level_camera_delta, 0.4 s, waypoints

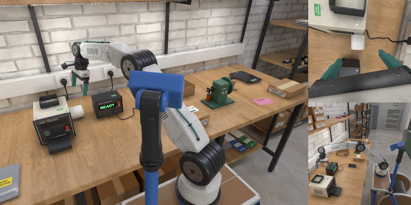R -419 520 1018, -22 97 -8, -72 -10 69, 110. Camera 699, 1 51 86, 100 -1 0

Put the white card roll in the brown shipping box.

R475614480481526505500
